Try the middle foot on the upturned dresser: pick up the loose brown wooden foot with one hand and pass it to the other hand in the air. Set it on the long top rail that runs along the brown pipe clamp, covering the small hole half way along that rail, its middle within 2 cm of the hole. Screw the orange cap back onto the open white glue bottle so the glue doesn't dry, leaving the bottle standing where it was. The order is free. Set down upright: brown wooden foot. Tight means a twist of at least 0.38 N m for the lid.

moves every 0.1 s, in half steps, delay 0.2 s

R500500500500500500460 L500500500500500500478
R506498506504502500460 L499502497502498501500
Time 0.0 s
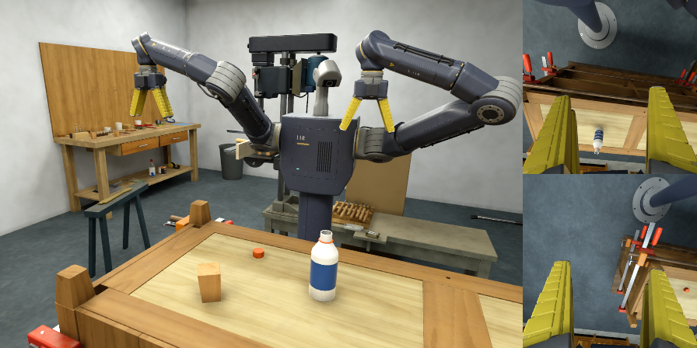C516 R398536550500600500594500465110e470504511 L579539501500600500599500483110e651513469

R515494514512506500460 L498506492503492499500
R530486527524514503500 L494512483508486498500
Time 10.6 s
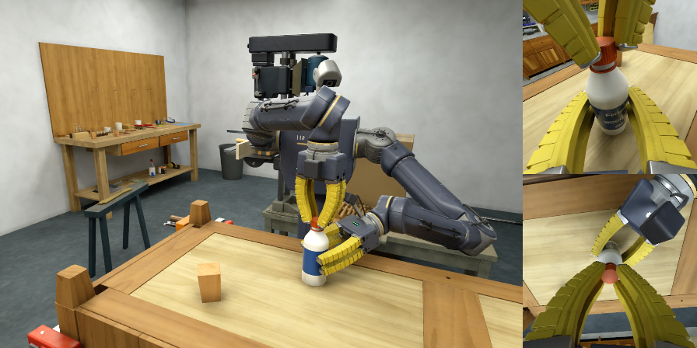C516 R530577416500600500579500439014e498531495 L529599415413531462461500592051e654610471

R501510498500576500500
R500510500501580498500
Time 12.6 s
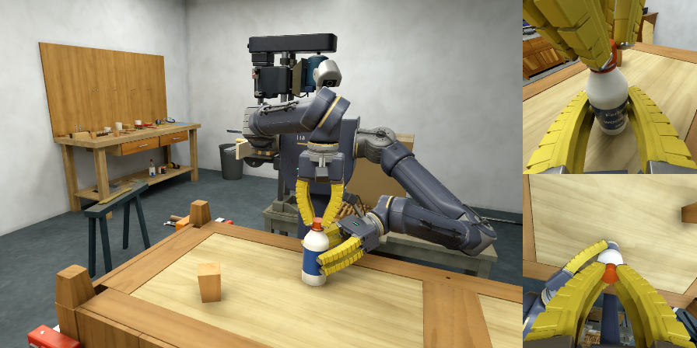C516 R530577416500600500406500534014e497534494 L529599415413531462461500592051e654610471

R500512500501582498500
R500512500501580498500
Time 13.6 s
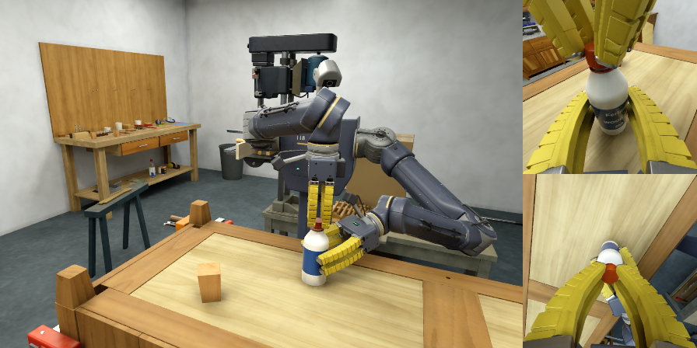C516 R530577416500600500517500599014e497536494 L529599415413531462461500592051e654610471

R500510500500568500500
R501512498501570498500
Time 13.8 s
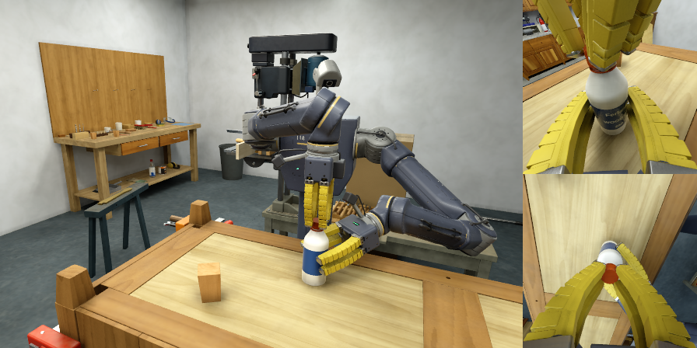C516 R530577416500600500539500592014e497536494 L529599415412531463461500592051e655610471

R501512498503562499500
R500500500500478500500 L500500500500500500500
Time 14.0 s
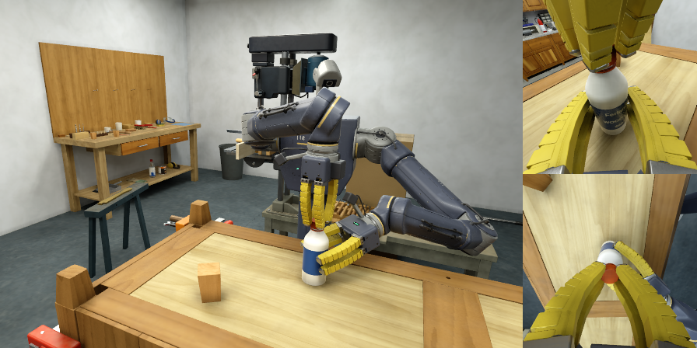C516 R530578416500600499564500577014e497537494 L529599416412531464462501593051e655609471

hold
hold
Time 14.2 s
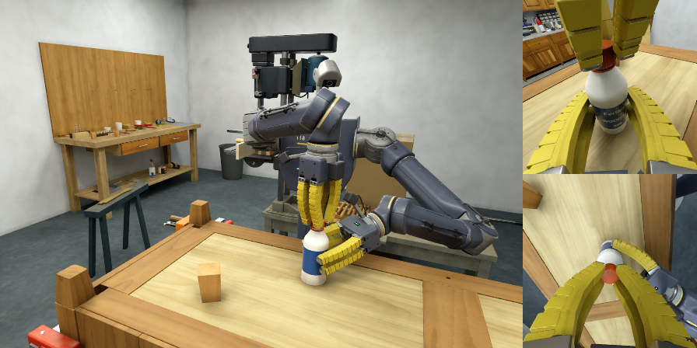C516 R530577416500600500570500572014e497537493 L529599416412531465463500593051e655609471

hold
hold
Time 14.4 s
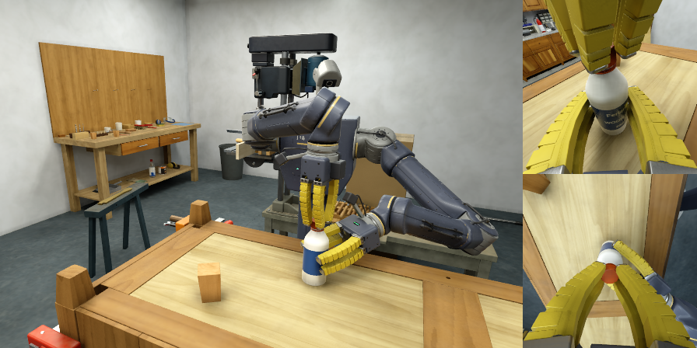C516 R530577416500600500557500582014e497536494 L529599415412532464462501593050e655609471

R498502499500498500539
hold
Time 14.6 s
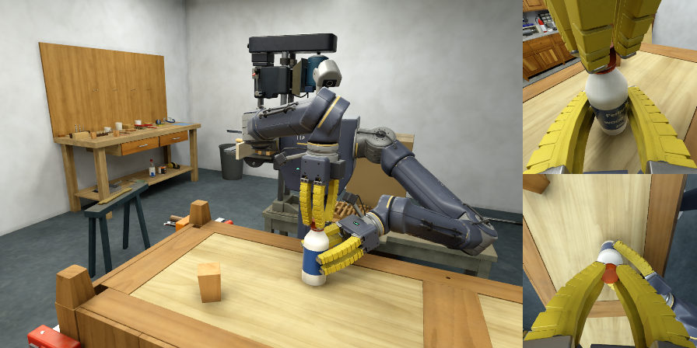C516 R530577416500600500557500582014e497536494 L529599415413531463462501592050e655609471

hold
R500500500
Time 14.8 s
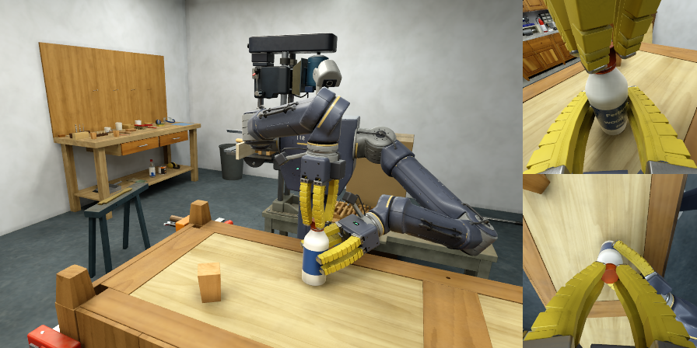C516 R530577416500600500557500582014e497536494 L529599415413532463461501592050e655609471

hold
hold
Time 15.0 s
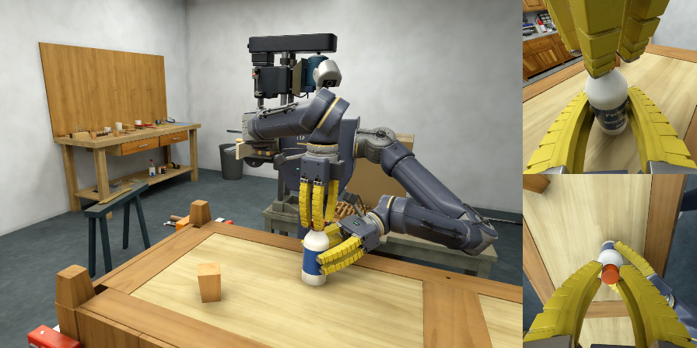C516 R530578416500600500557500582039e497537494 L529599416412531464462501593050e655609471

hold
hold
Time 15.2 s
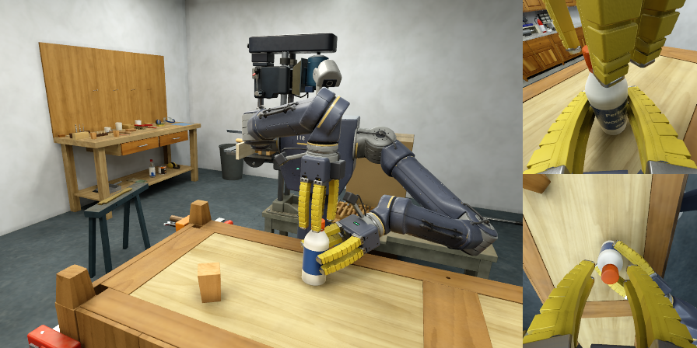C516 R530577416500600500557500582051e497536494 L529599416412531464462501593050e655609471

R500494500
R500478500
R496460500499494502524 L500500496500498500500
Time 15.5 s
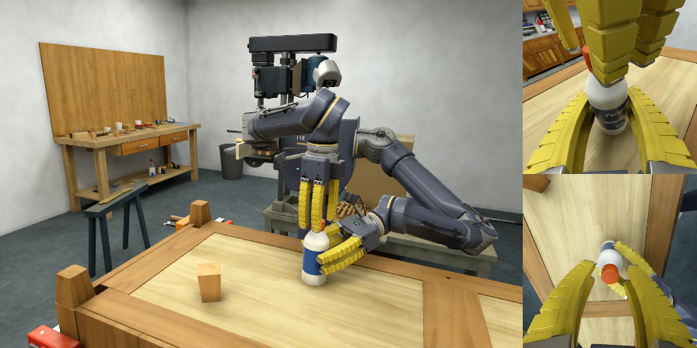C516 R530577416500600500556500583051e497536494 L529599416412531464462501593050e655609471

R488448497501486503500 L503494488500496500500
R474456496502470504500 L503492479500492500500
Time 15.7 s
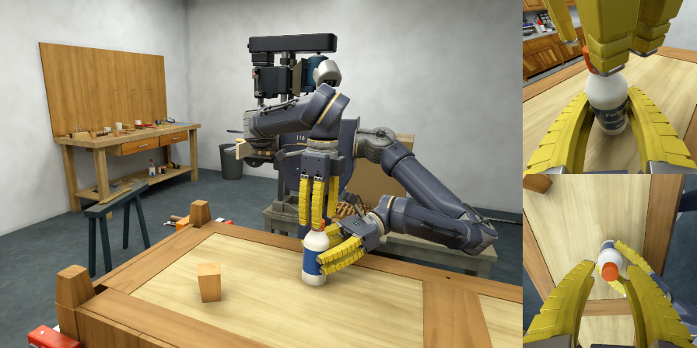C516 R530573416500600499555500583051e499534494 L529599415412531464462501592050e655609471

R460480493504454505500 L505492473499484502500
R447502492503442507500 L505494468499478502500
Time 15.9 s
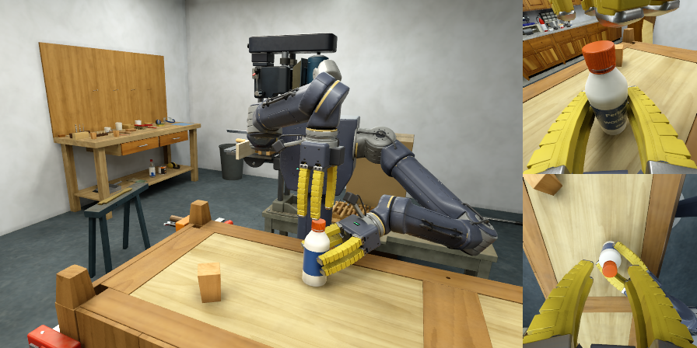C516 R528569416499600500550500587060e501531495 L529599414413532462460501592050e655609471

R445510491500438507500 L505496464502476501500
R445510491499438509500 L504498465502476501500
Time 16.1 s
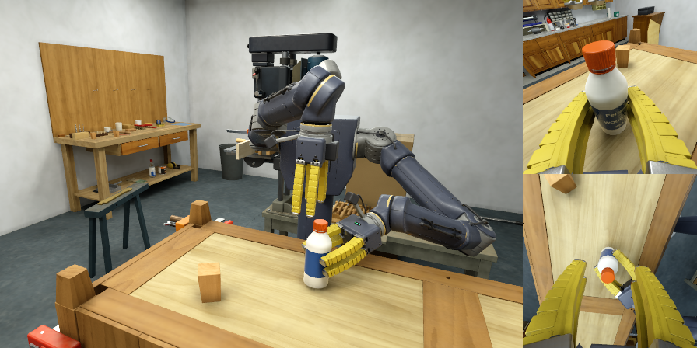C516 R524568415497600501533500594075e505530495 L530598411415531457455501589050e653610470

R445510491499438509500 L504502470500480500500
R446510489499438509500 L506506474500484500500
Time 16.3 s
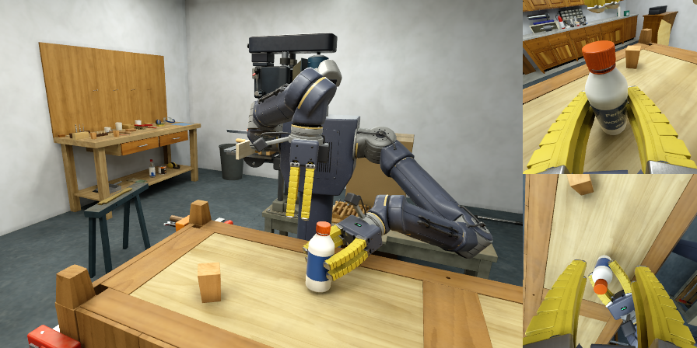C516 R518569414495600500510500599075e502530495 L530598407419531450447500585050e651611470

R443510490499440509500 L503506479499490502500
R445510491498440508500 L504506486500494500500
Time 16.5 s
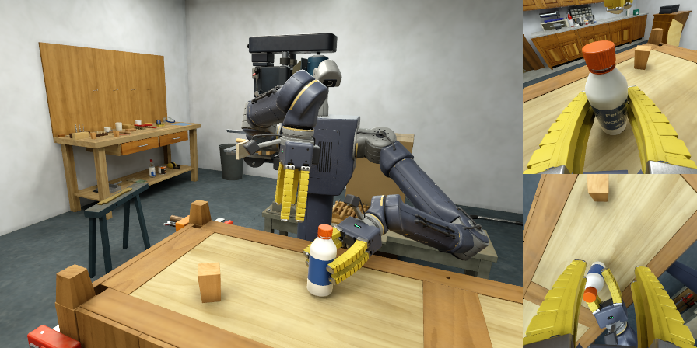C516 R511570412491600498482501598075e495530495 L531598403424531444440500580050e648613470

R446508489497438505500 L502504492500496500500
R446508489497438505500
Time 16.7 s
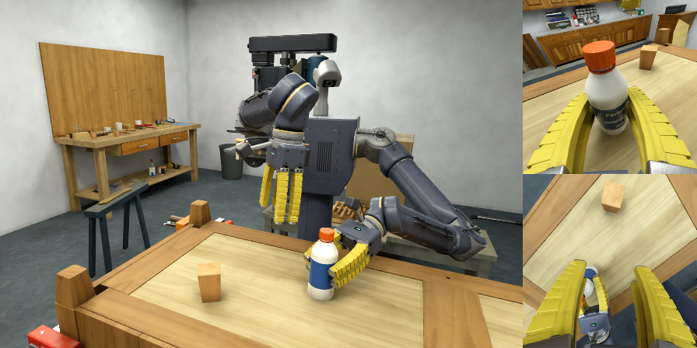C516 R506571412489599496466500594075e492530496 L531599402425531442439499579050e648614470

R446510489496438507500
R445510491494438506500e427512513
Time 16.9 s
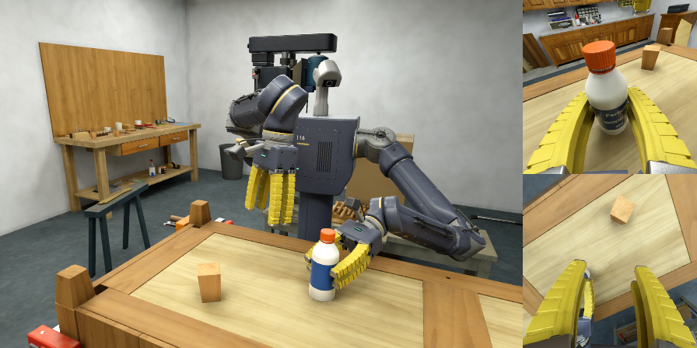C516 R500572411488599492445500583075e485530496 L531599401425531441438500578050e647614470

R445510491495438504500
R446510489493440503500
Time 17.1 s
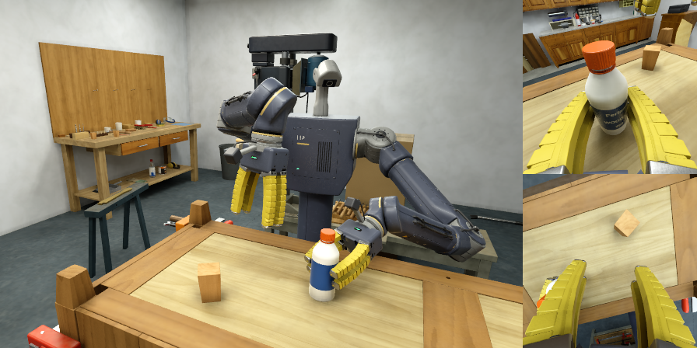C516 R495573409488599488427500569075e479530497 L532599401425531441438500578050e647614470

R448510490493440503500
R445510491492438502500
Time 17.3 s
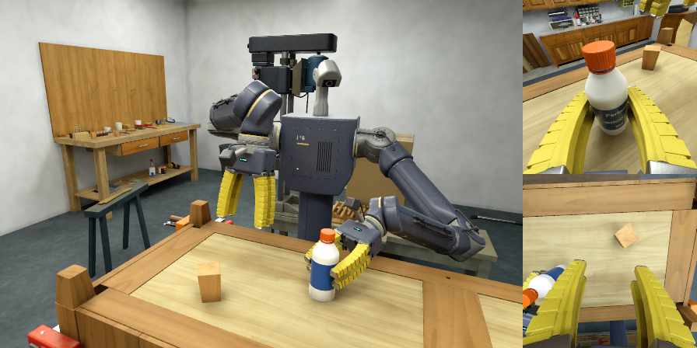C516 R487574408491598482411500545075e468532500 L532599401426531441438500578050e647614470

R446510489492438502500
R449514488493442500510
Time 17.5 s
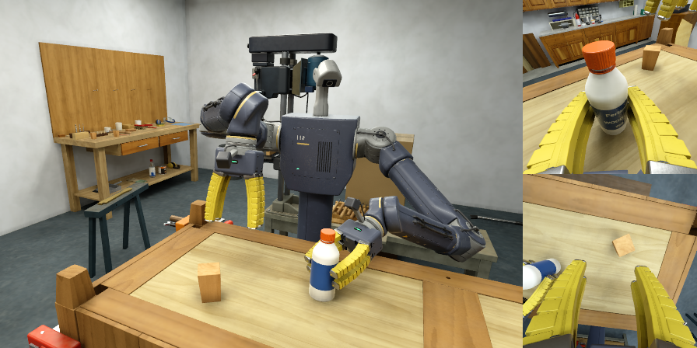C516 R483575407493598479404500530075e465533501 L532599401426531441438500578050e647614471

R455526485493448500500
R467536485496460500500
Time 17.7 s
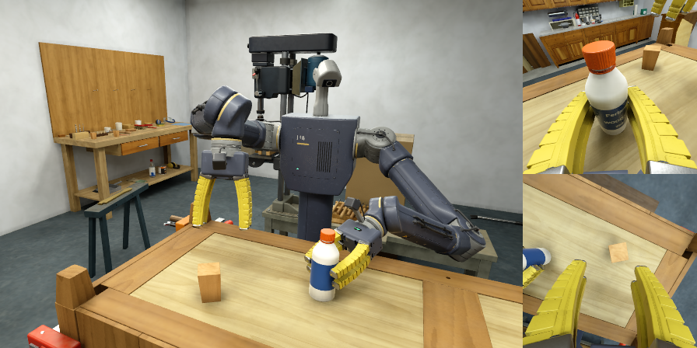C516 R477576406498597475400500507075e458534503 L532599401426531441438500578050e647614470

R483540485498478499500
R496530488498492499500 L500504500500502500538
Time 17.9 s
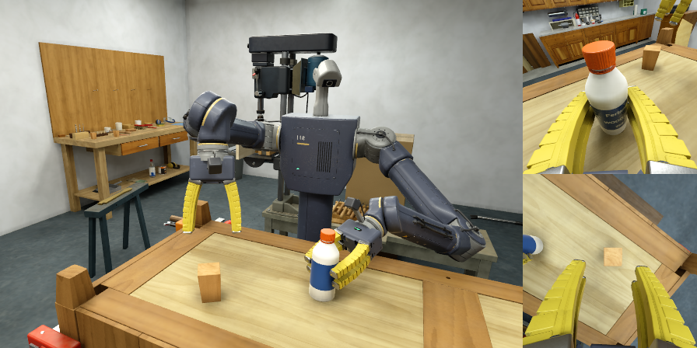C516 R472580404504596473401500486086e454538504 L531599401426531441438500578050e647614470

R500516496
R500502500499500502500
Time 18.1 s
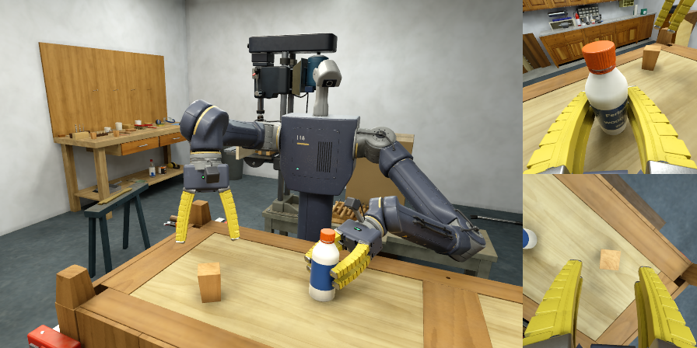C516 R472584403505596473402500483086e454541503 L532599401425531441438500578050e647614470

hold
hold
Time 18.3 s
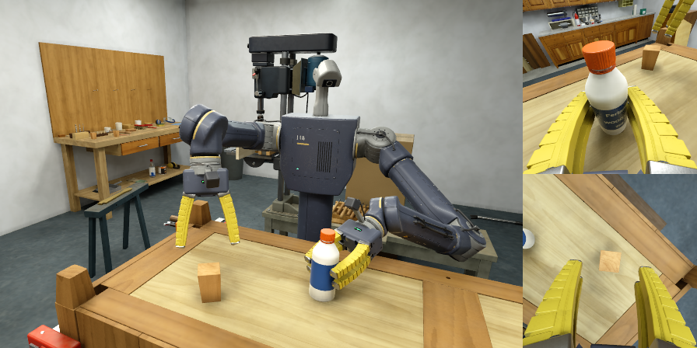C516 R472584403505596472402500482086e454541503 L532599401425531441438500579050e647614470

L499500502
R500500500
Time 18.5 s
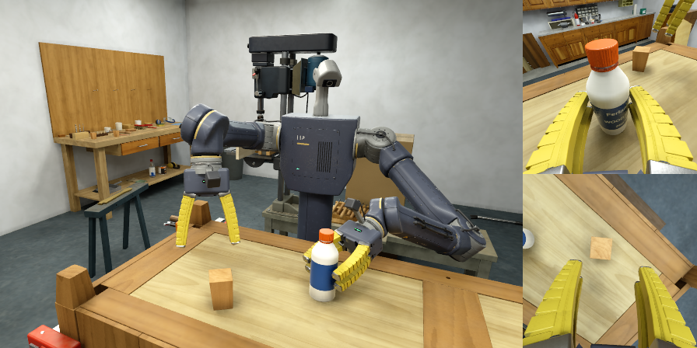C516 R472584403504596472402499482086e454541503 L532599401425531441438500579074e647614471

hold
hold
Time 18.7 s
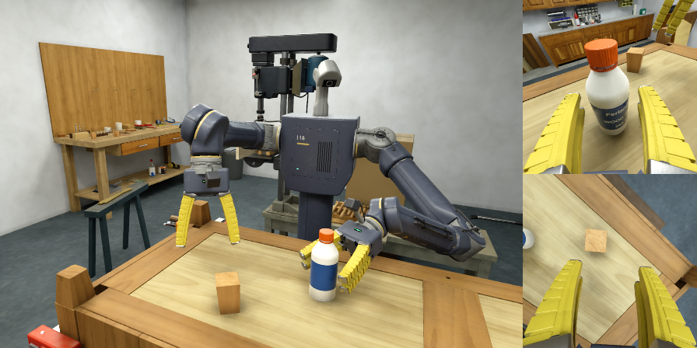C516 R472584403504596472402499483086e454541503 L531599401425531441438500579088e647614471

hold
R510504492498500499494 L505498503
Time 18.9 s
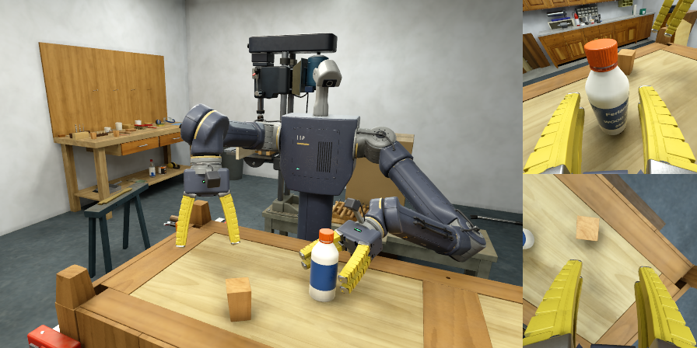C516 R472584403504596472402499483086e454541503 L531599401425531441438500579088e647614471

R520510482497500498500 L509496508
R535518469492502498500 L518492513
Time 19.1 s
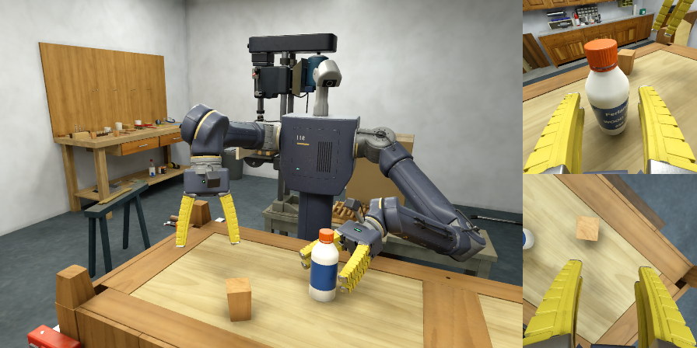C516 R472584403504596472402499483086e454541503 L531599401425531441438500579088e647614471

R545526459488502497500 L525490517
R555534451485500498489 L531488523
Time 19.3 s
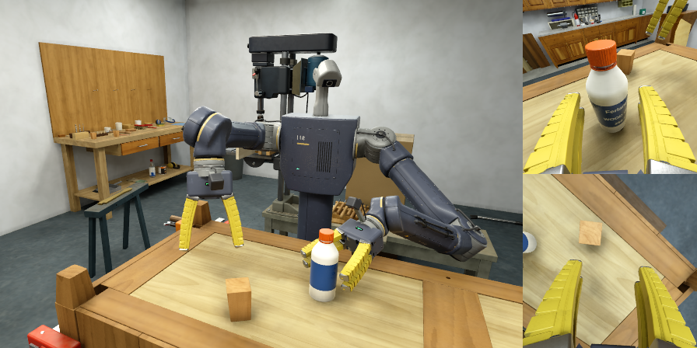C516 R475586400505595471402500483085e456542502 L533599402425531441438500579088e648614471

R557538448485500498500 L533488527
R541550455489502498500 L530488525
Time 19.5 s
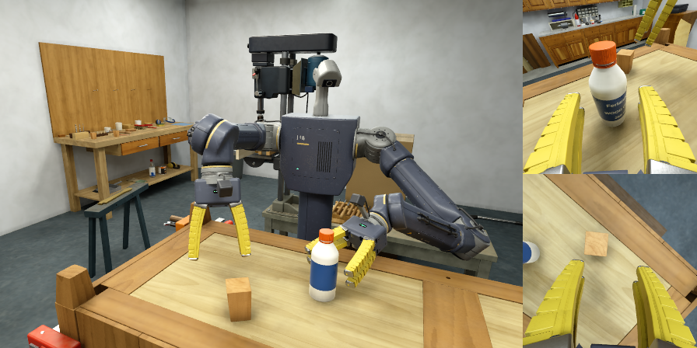C516 R481590394506593465401500483074e462546499 L537597405425531441438500579088e653613472

R521554464494502499500 L525488520
R505548475 L519492516
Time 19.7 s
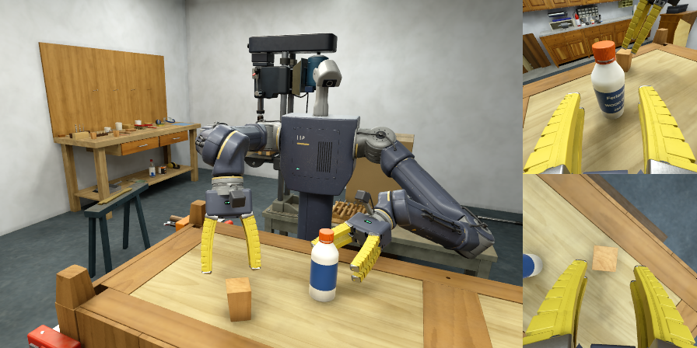C516 R486593390507592462401500483073e465548498 L539596407425531441438500579088e655613473

R502532485497500501460 L514496511
R500516493497500501460
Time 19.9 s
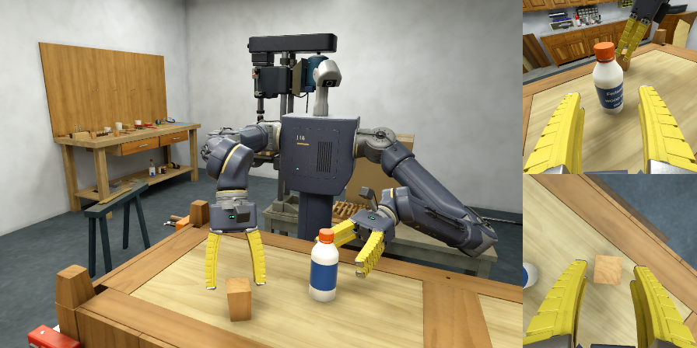C516 R487599387507592461401501484073e470552496 L542595409425531441438500579088e658612474

R499504497500500500463 L502498501
hold
